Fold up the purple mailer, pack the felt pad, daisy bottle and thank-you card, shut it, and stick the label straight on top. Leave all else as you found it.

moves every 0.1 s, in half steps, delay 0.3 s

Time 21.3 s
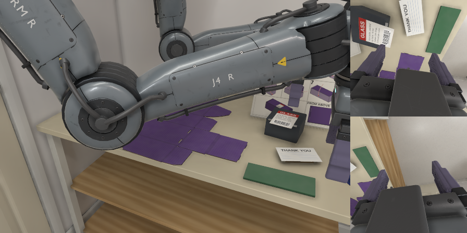C528 R564565342500600500456500410094e477532332 L590584442500600500456500410094e500540441

hold
R481500482497502497500 L492500491
R450500453496504493500 L481500476502500496500
R429502432496504490500 L473502467500502494500
R426502429495504488500 L472502466502502496500
R429500432495504488500 L476500468503502495500
R427500431495504488500 L475500469502502493500
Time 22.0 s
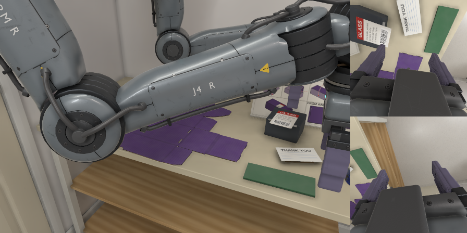C528 R555565333505600498454500411094e466537327 L586584438503600500456501410094e495540442

R427500431493506490500 L473500467500500494500
R429500432493506490500 L475500466502500496500
R430500431495504488500 L476500468502502496500
R429500432495504488500 L475500469500502494500
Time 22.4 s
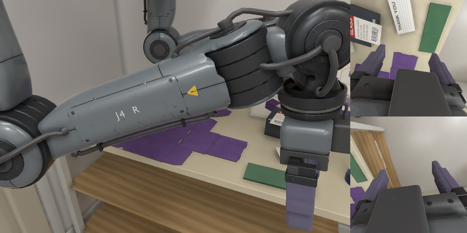C528 R539565317514599493451501413094e446540322 L581584431507600502455505411094e489540446

R429500432493506490500 L473500467500502494500
R430500431493506490500 L475500466502502496500
R430500431495504488500 L476500468503502495500
R430500431495504488500 L476500470502500493500
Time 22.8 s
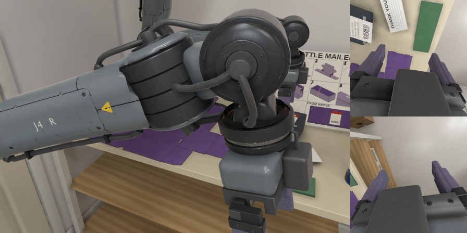C528 R523564301523597489448503415094e427539327 L575584423511599503455508411094e484539452

R446500452495504491500 L481500479
R477500480 L492500488
R497500494
hold
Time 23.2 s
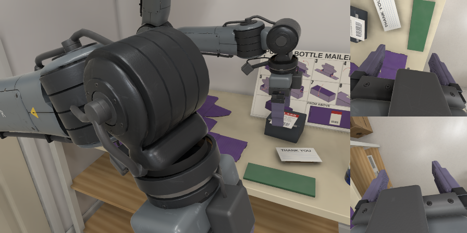C528 R509564288531594485446504416094e422537347 L570584417515599505455511412094e484538460

hold
B500500502
B500502507
B499503513
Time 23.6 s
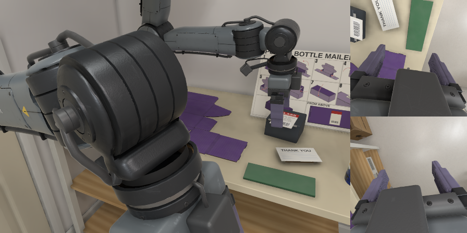C528 R508564287531594485445504416094e422537347 L570584416515599504455511412094e484538459

B498505520
B498506527
B498507533
B497509539
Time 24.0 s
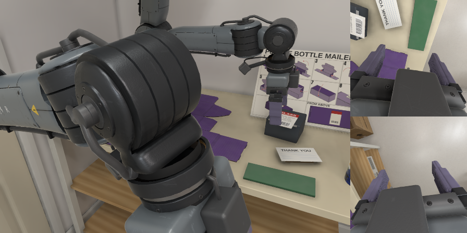C528 R512564290531594486449504414094e424537347 L569584422515599505458511410094e482538462

B497510545
B496511551
B496512556
B495513560
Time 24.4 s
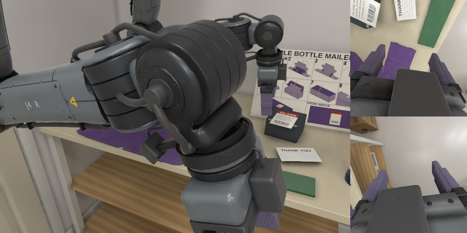C528 R525564301532594490459504409094e430537347 L565584439514599507469511406094e474538468

B495514565
B495515569
B495516572
B494517575
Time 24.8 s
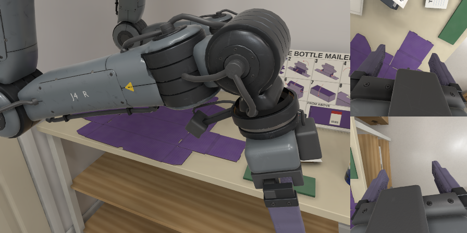C528 R541564321534594496477504403094e439537348 L555584464512599509487511401094e459538475

B493517577
B493518579
B494518581
B494518582
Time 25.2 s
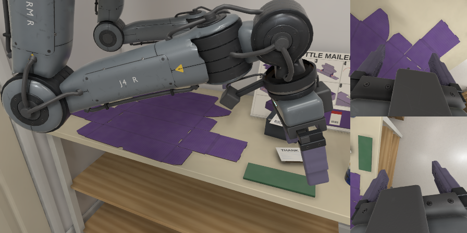C528 R555564350534594504500504400094e450537352 L536584492510599512510511401094e440538481

R500500500 B493518582
B493518581
B493517581
B494517579
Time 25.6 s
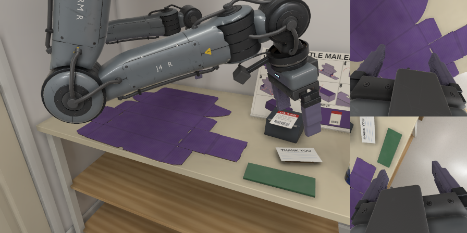C528 R563564384532594512525504403094e460537360 L508584517507599514535511407094e419538481

B494517577
B494517575
B494516573
B495515569
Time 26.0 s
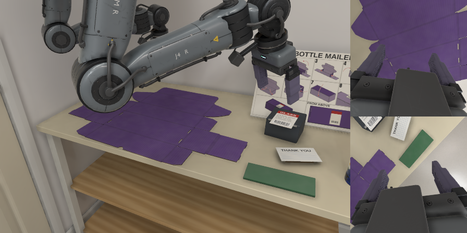C528 R562564418528594520548504413094e468537369 L476584533503599515557511418094e398538477

B495514565
B495513560
B496512555
B497511551
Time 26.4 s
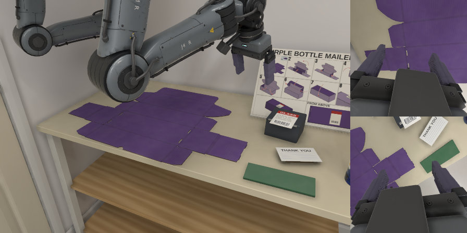C528 R554564447523594525566504425094e473537379 L446584541500599515573511433094e381538469

B497510545
B497509539
B497508533
B498506527
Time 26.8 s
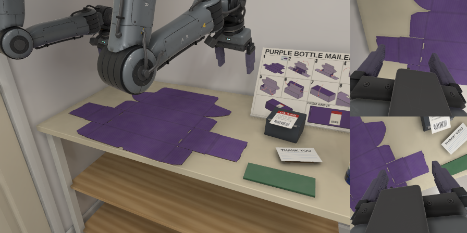C528 R544564467519594529577504437094e475537387 L422584542497599515583511445094e370538461

B499504521
B499503514
B499502507
hold
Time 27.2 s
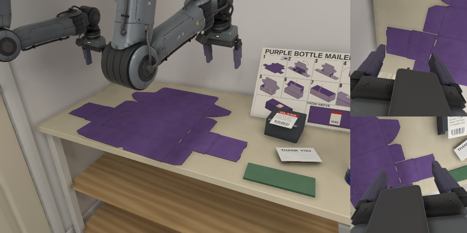C528 R538564477516594530583504444094e476537391 L410584541496599515588511453094e365538456

hold
hold
hold
hold
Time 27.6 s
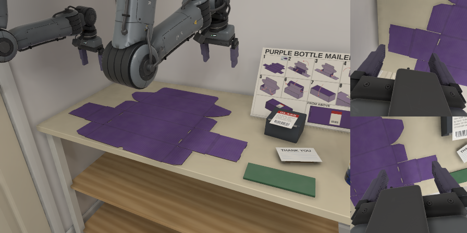C528 R537564478516594530583504445094e476537392 L408584541496599515588511454094e364538455

R500508500e500508500 L500508500e500508500
R500520500e500520500 L500520500e500520500
R500522500e500524500 L500522500e500524500
R500512500e501514499 L500512500
hold
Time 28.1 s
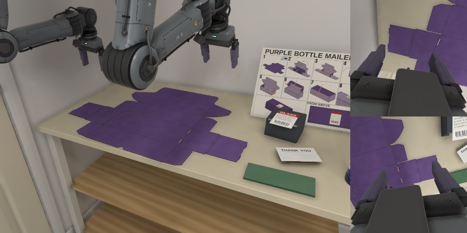C528 R537567478516594530583504445094e475539392 L408587541496599515588511454094e364540455

hold
hold
R500500500
R500492500e500492500 L500492500e500492500
R500476500e500476500 L500476500e500476500
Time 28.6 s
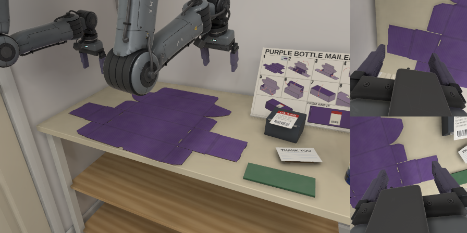C528 R537568478516594530583504445094e476540392 L408588541496599515588511454094e364542455

R500464500e499464501 L500464500e500464500
R500464500e499460501 L500464500e500462500
R500472500e500468500 L500472500e500468500
R500486500e500484500 L500486500
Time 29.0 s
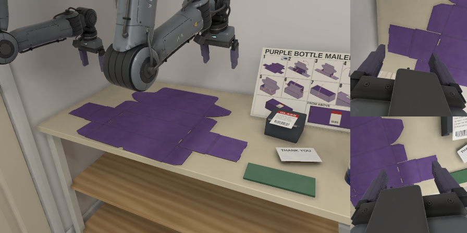C528 R537563478516594530583504445094e476536392 L408583541496599515588511454094e364537455

hold
hold
hold
hold
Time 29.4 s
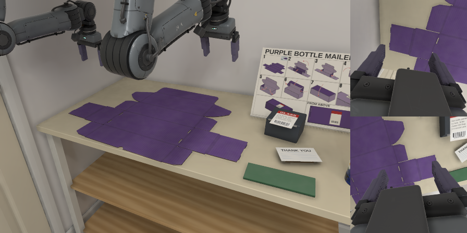C528 R537559478516594530583504445094e475532392 L408579541496599515588511454094e364533455

R488536478495502497460 L493526480503498500460
R477572459492504494460 L485552460506496500460
R470586446491504492460 L480564445506496500460
R471582453491504492500 L483560454507496499500
R474580453491504492460 L485560457506496497460
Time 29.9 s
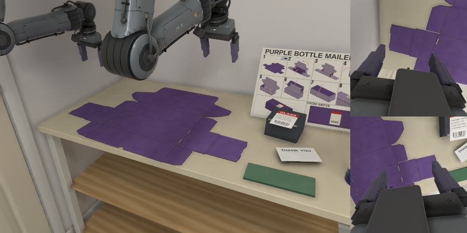C528 R535565475518594528583501444094e478529382 L407583538495599516589512455094e359531452

R473580452491504492460 L484560455506496497460
R471582453489504494460 L484562455504496499460
R473584455490502495469 L484562455501498499469
R473584457489498502500 L485564457494502500500
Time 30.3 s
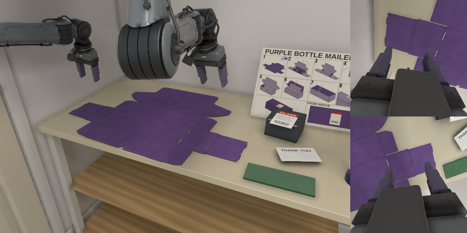C528 R529583464525595520580492441052e496522365 L403597527495598521590513459052e348526447

R470586454487494512500 L484566455486504499500
R470586457488492519500 L488566460483506499500
R471586459488492519500 L488568457483506499500
R470588460488492519500 L488568460483506499500
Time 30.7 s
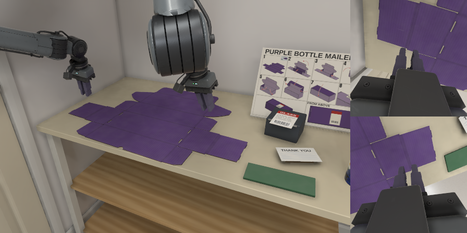C528 R523602454525596511580486442014e495521364 L400612517496598519590512459014e349525442

R471584462488492519500 L491564463483506499500
R476574470491492516500 L491550475489504499500
R484562479494494511500 L495538488494502500500
R492548488497498505500 L499530496
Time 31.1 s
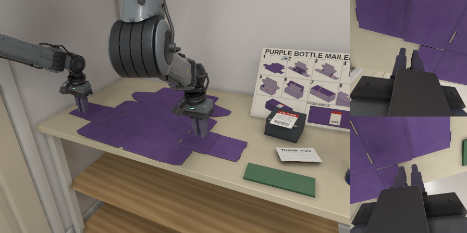C528 R517622444510599503585492448014e483524369 L397627508497600506588505453014e356527440

R500532497 L500524500
R500516500 L500512500
hold
L500504500
